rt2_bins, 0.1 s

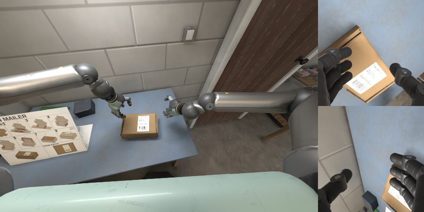R 544 -81 170, 66 34 -67, -68 -10 -72, 62, tips 0 -41 145, 23 39 147, 0 39 146, -23 39 147. L 531 181 170, 21 -17 -96, 75 -61 28, 62, tips 0 40 145, 23 -39 147, 0 -39 147, -23 -39 147. Base. Head -3 52. Camera 129 -8 705, 61 -3 -79, -5 -100 0

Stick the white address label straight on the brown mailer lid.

0 129 143 125 119 137 132 169 128 131 128 128 126 128 128 126 128 128 126 128 122 129 121 123 123 122 170 128 125 128 128 130 128 128 131 128 128 131 128 128 128 128 128 128
